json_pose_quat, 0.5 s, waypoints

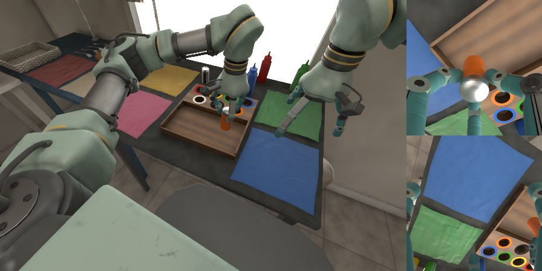R 484 -36 200, 0 0 -100, 0 100 0, 142, tips 0 -82 147, 71 41 147, -71 41 147. L 485 163 136, -1 0 -100, 0 100 0, 32, tips 0 24 146, 21 -12 146, -20 -11 146. Base. Head 29 50. Camera 94 38 507, 56 31 -77, 48 -88 0
{"right": {"position": [0.484, -0.036, 0.200], "rotation": [0.001, 0.000, -1.000, 0.001], "gripper": 0.142, "thumb": [0.000, -0.082, 0.147], "index": [0.071, 0.041, 0.147], "middle": [-0.071, 0.041, 0.147]}, "left": {"position": [0.485, 0.163, 0.136], "rotation": [0.004, 0.001, -1.000, -0.001], "gripper": 0.032, "thumb": [0.000, 0.024, 0.146], "index": [0.021, -0.012, 0.146], "middle": [-0.020, -0.011, 0.146]}, "base": [0.000, 0.000, 0.000], "head": [0.505, 0.874]}

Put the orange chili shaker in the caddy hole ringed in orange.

{"right": {"rotation": [0.000, 0.000, -1.000, 0.001]}, "left": {"position": [0.584, 0.171, 0.135], "rotation": [0.001, 0.002, -1.000, -0.001], "gripper": 0.017, "thumb": [0.000, 0.012, 0.141], "index": [0.005, -0.003, 0.138], "middle": [-0.003, -0.002, 0.138]}}
